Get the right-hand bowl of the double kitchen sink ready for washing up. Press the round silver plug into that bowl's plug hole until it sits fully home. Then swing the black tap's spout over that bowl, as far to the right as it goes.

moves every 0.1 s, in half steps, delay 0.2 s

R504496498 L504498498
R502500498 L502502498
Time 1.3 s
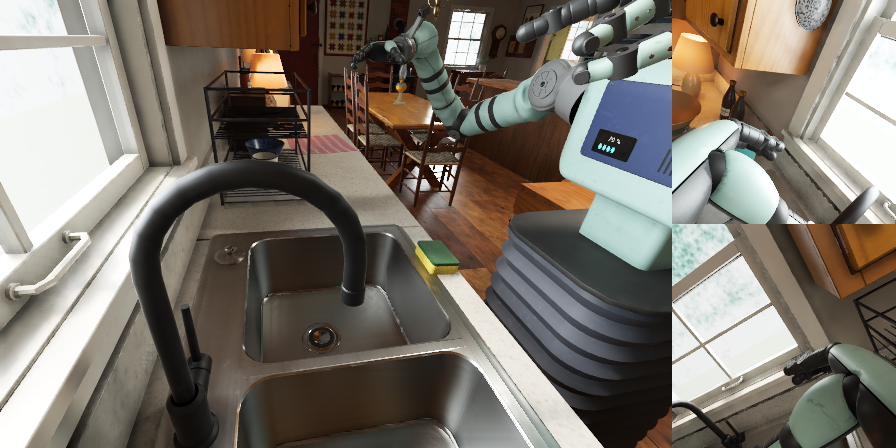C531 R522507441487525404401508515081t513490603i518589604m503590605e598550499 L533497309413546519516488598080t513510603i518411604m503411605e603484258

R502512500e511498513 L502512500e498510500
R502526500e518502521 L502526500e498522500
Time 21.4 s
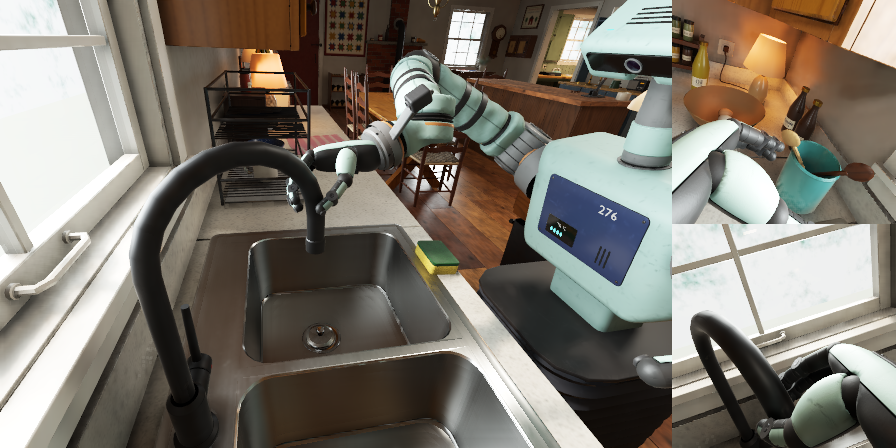C531 R489541339470550419407501535019t513523605i520555605m506555605e542514438 L540532262412546487479489597080t513510603i518411604m503411605e628525245

R447496537500484500500t500502500
R454496528498488500500
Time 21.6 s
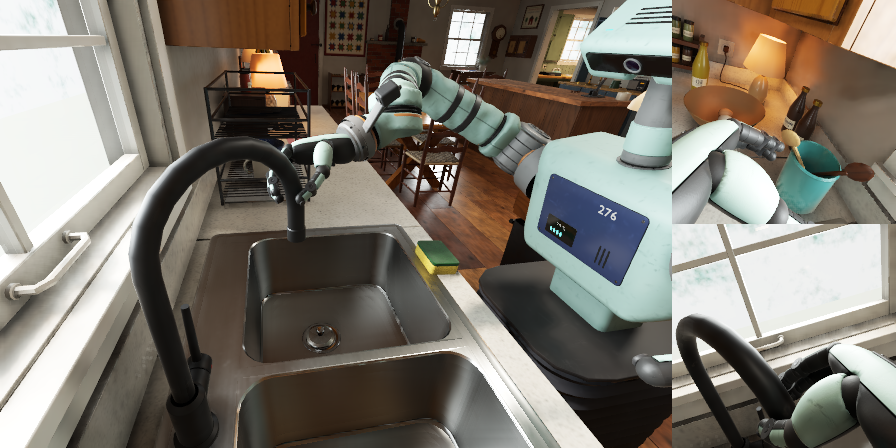C531 R482541344474550417404500529018t512524604i520555605m506555605e541517443 L540532262412546487479489597080t513510603i518411604m503411605e628525245

R464496521498492500500
R473496516500492500500
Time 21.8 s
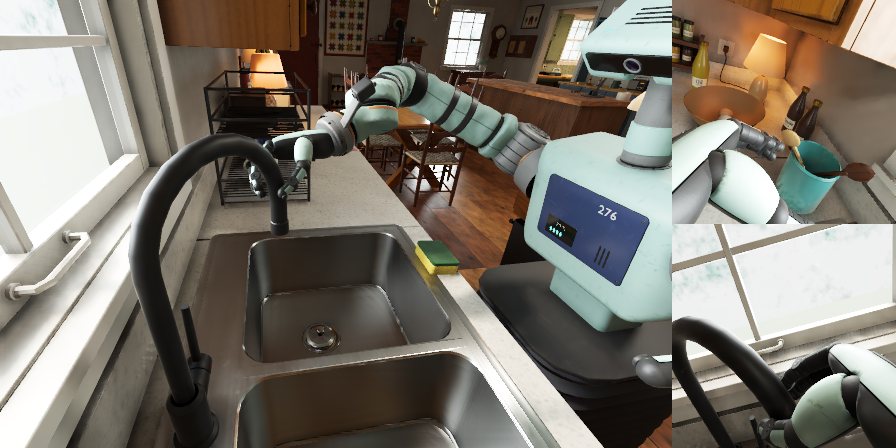C531 R477541347479550416403500524018t512524604i520555605m506555605e541520445 L540532262412546486479489597080t513510603i518411604m503411605e628525245

R483496512
R489498507500498502500
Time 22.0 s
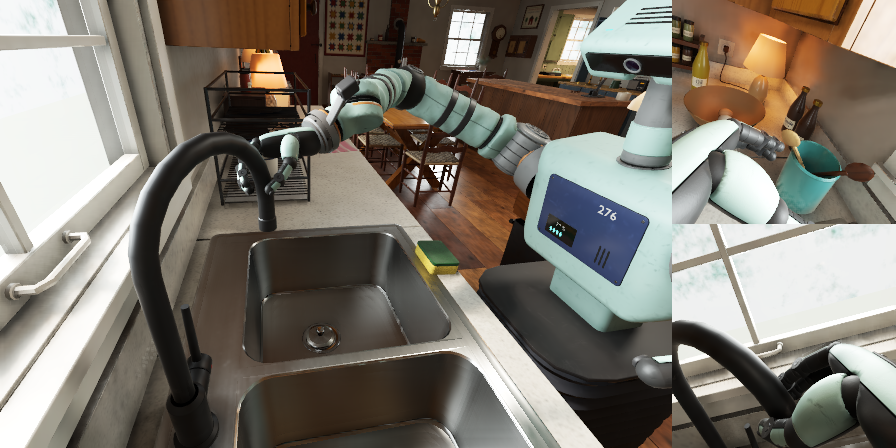C531 R474541349482550415402500521018t512524604i520555605m506555605e540521446 L540532262412546486479489597080t513510603i518411604m503411605e628525245

R492498505500498500500
hold
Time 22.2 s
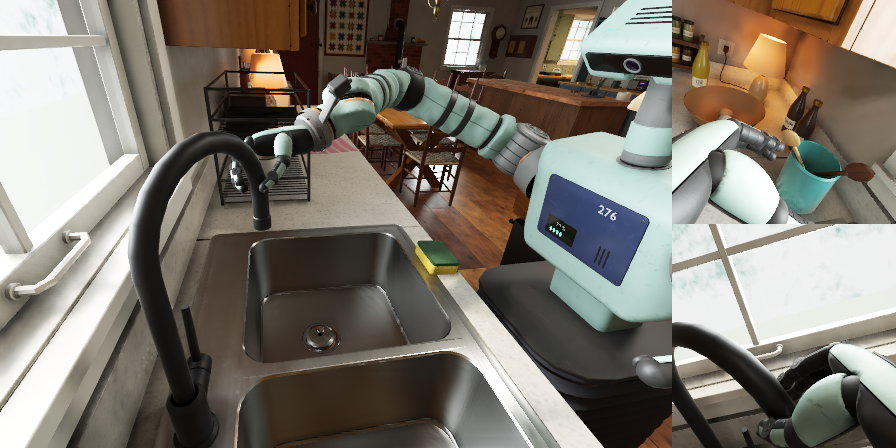C531 R472541349482550415402500520020t512522605i520555605m506555605e540521446 L540532262412546486479489597080t513510603i518411604m503411605e628525245

Rt501505499
hold
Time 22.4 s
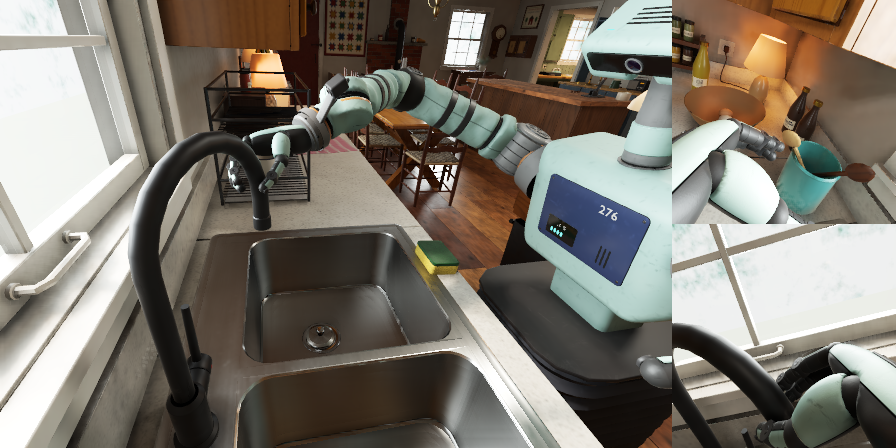C531 R472541349483550415402500520021t512521605i520555605m506555605e540521446 L540532262412546486479489597080t513510603i518411604m503411605e628525245

R498498504t501506499
Rt501503499i500503500m500504500
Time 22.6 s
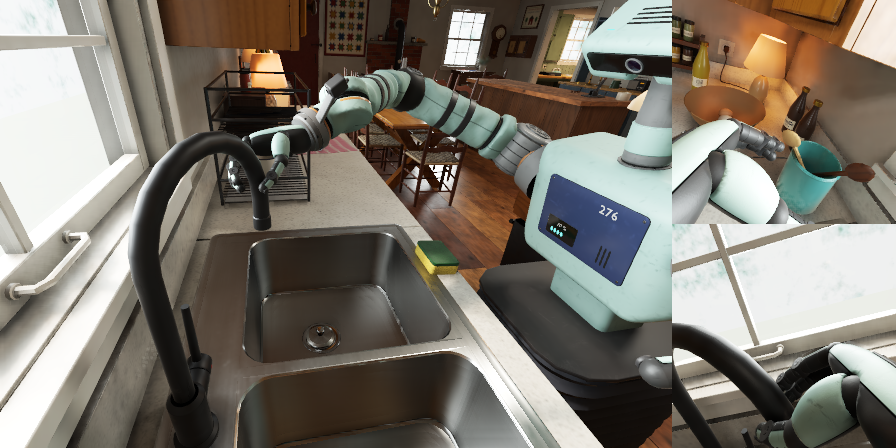C531 R472541349483550415402500520021t513521605i520555605m506555605e540521446 L540532262412546486479489597080t513510603i518411604m503411605e628525245

Rt501499499i500507500m500508500
Rt501498499
hold
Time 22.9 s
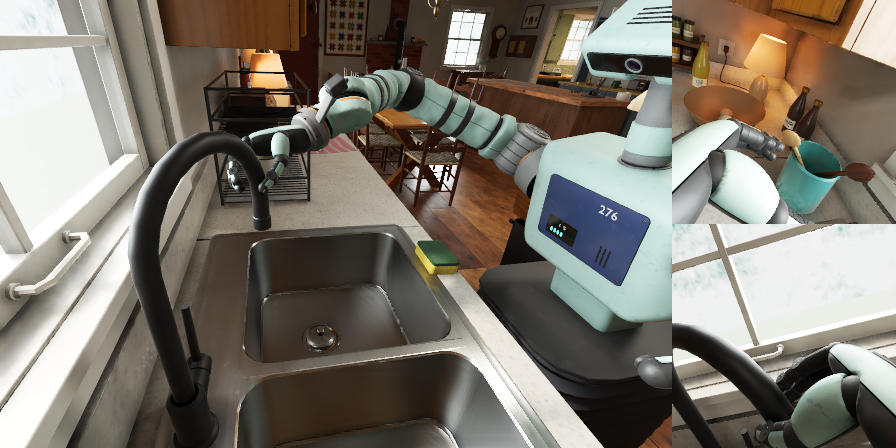C531 R472541349483550415402500520024t513520605i520556605m506556605e540521446 L540532262412546486479489597080t513510603i518411604m503411605e628525245

Rt500500499
Rt500500499
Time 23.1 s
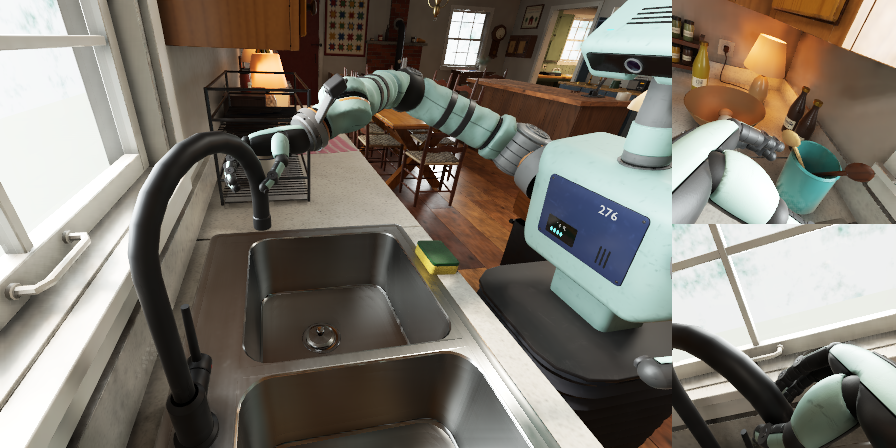C531 R471541349483550415402500520031t513518604i520561605m506562605e540521446 L539532262412546486479489597080t513510603i518411604m503411605e628525245

R504494506t500498499i500503500m500502500
R506488520t500491500i500508500m500508500
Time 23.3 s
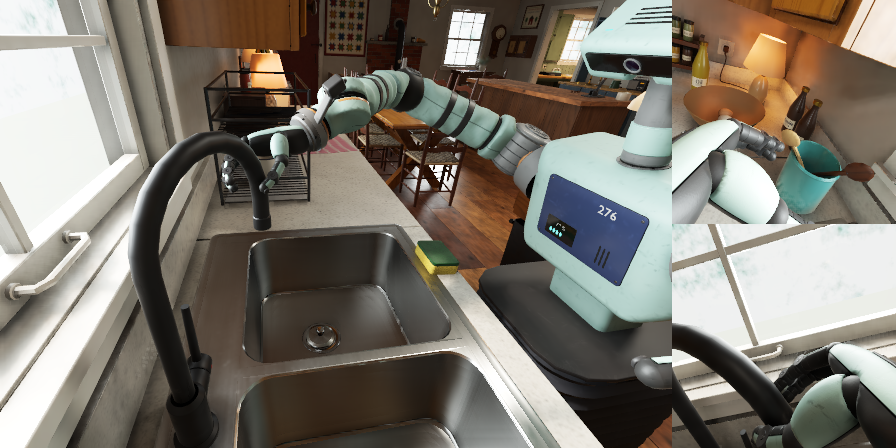C531 R471541349483550415402500520032t513517604i520562605m506562605e540521446 L539532262412546486479489597080t513510603i518411604m503411605e628525245

R509478537t499489500i500508500
R515466555t499490500
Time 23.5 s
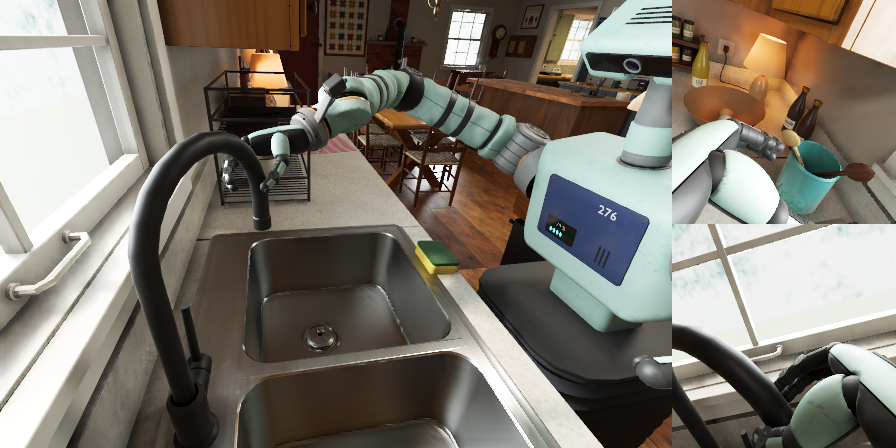C531 R472540350483550415402500520035t513516603i520563605m506563605e541521447 L540532262412546486479489597080t513510603i518411604m503411605e628525245

R518460567t500497501
R516456571t500501501 L502496504
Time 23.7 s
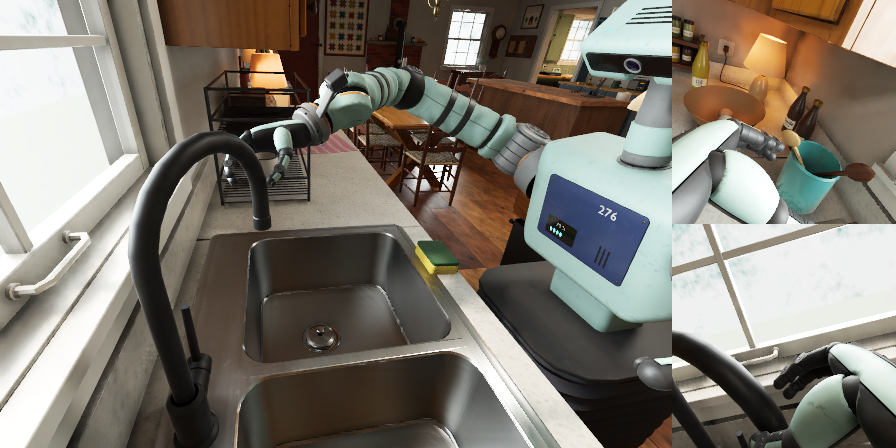C531 R472538355483550415402500520048t513508604i520569605m506569605e543519452 L539532262412546487479489597080t513510603i518411604m503411605e628525245

R516458567
R513466553
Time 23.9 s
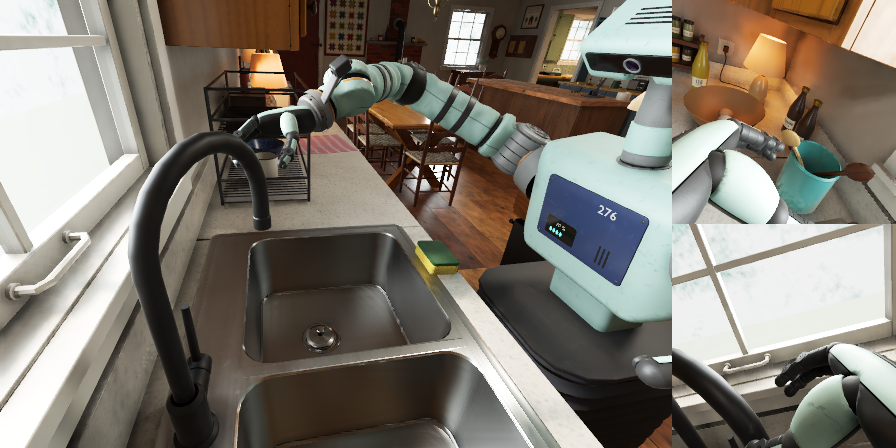C531 R474533362483550415402500520052t513506604i520570605m506570605e546518459 L540532262412546487479489597080t513510603i518411604m503411605e628525245

R509476537
R506486520
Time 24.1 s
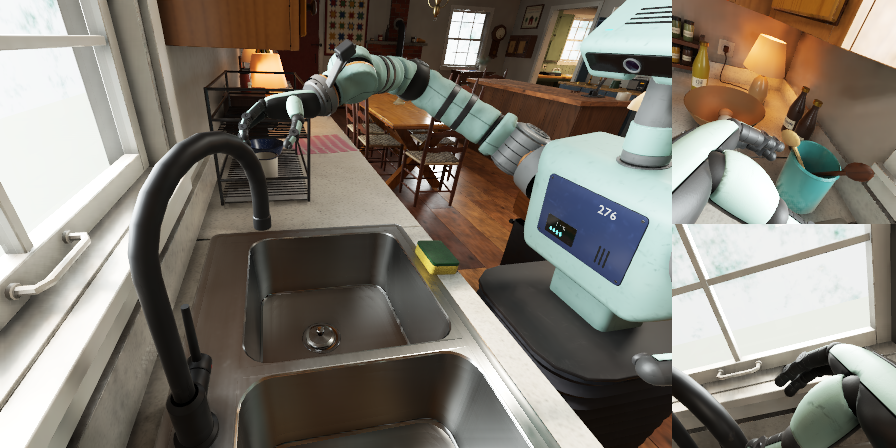C531 R475529369483550415402500520050t513508605i520570605m506570605e549517463 L540532262412546486479489597080t513510603i518411604m503411605e628525245

hold
hold
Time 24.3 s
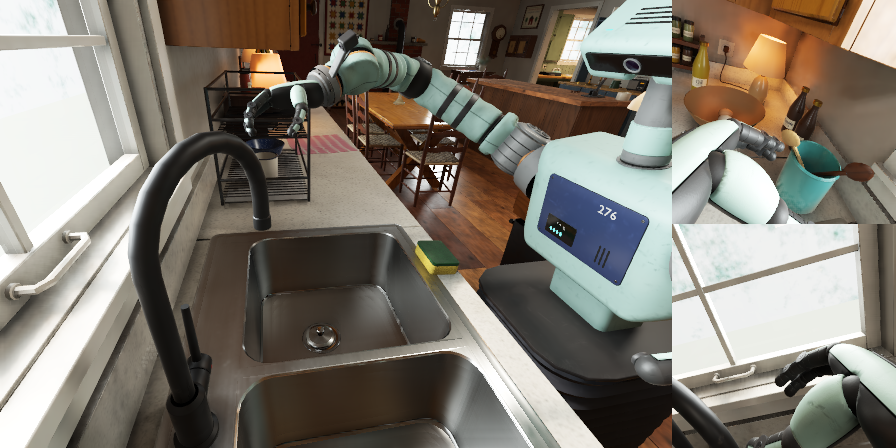C531 R476527373483550415402500520050t513508605i520570605m506570605e550516465 L539532262412546486479489597080t513510603i518411604m503411605e628525245

hold
hold
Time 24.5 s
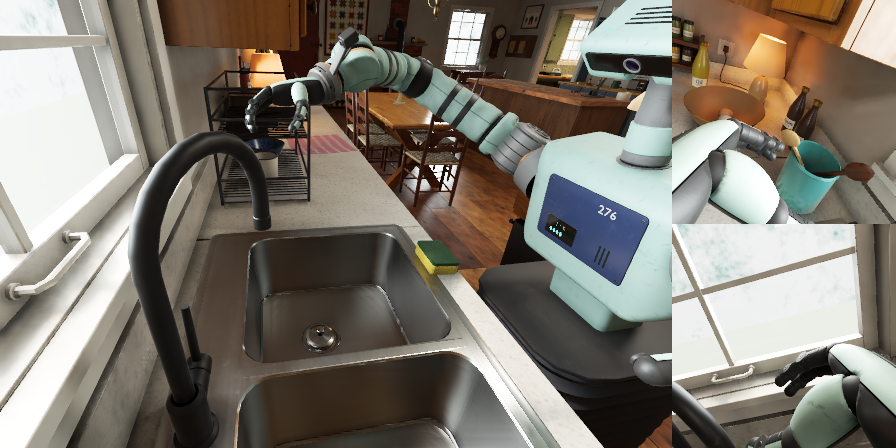C531 R476527373483550415402500520050t513508605i520570605m506570605e550516465 L539532262412546486479489597080t513510603i518411604m503411605e628525245

hold
R504498500
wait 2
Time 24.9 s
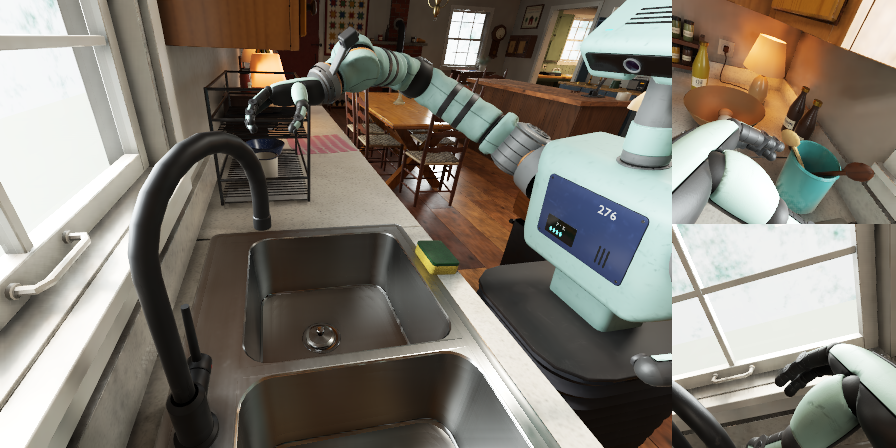C531 R476527373483550415402500520050t513508605i520570605m506570605e550516465 L539532262412546486479489597080t513510603i518411604m503411605e628525245

hold
hold
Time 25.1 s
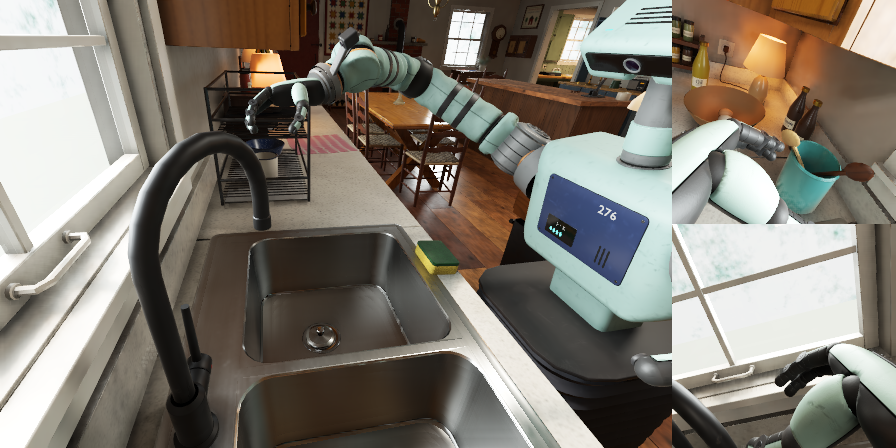C531 R476527373483550415402500520050t513508605i520570605m506570605e550516465 L539532262412546486479489597080t513510603i518411604m503411605e628525245

hold
hold
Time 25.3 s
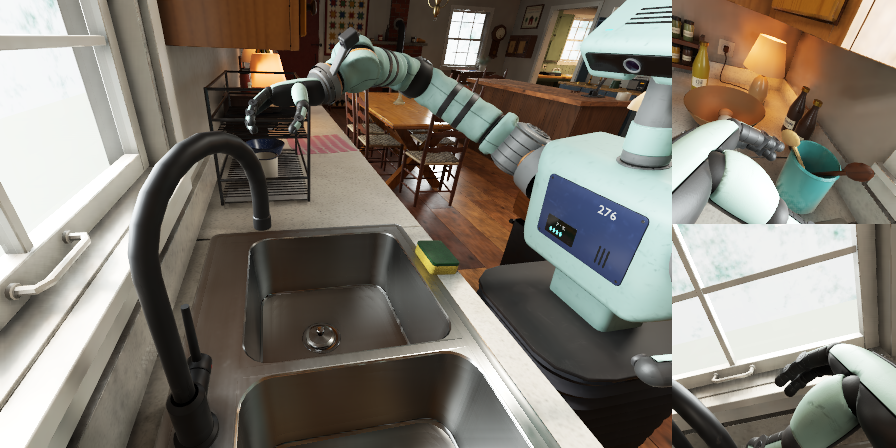C531 R476527373483550415402500520050t513508605i520570605m506570605e550516465 L539532262412546486479489597080t513510603i518411604m503411605e628525245

hold
hold
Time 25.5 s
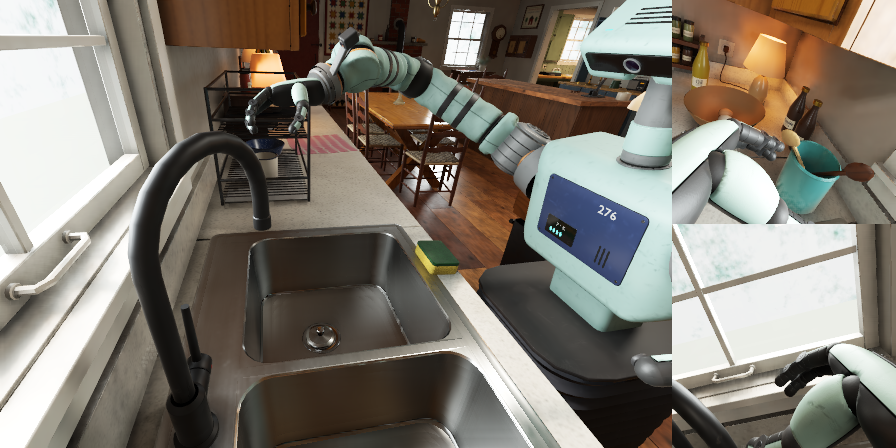C531 R476527373483550415402500520050t513508605i520570605m506570605e550516465 L539532262412546486479489597080t513510603i518411604m503411605e628525245

hold
hold
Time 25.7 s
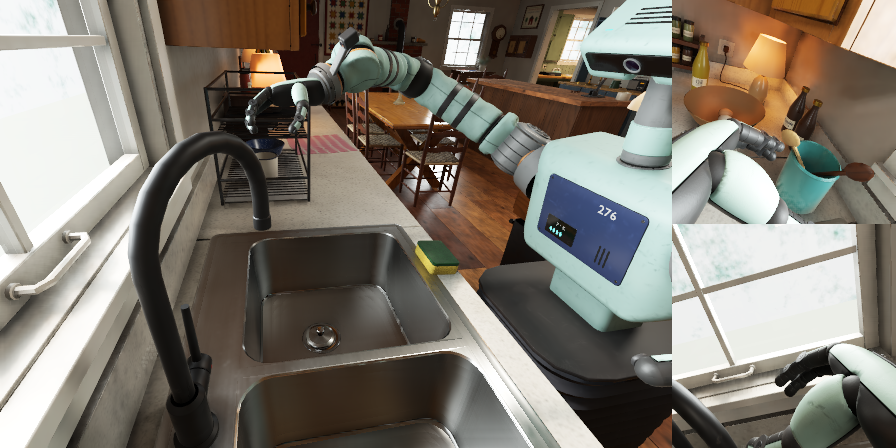C531 R476527373483550415402500520050t513508605i520570605m506570605e550516465 L539532262412546486479489597080t513510603i518411604m503411605e628525245

done
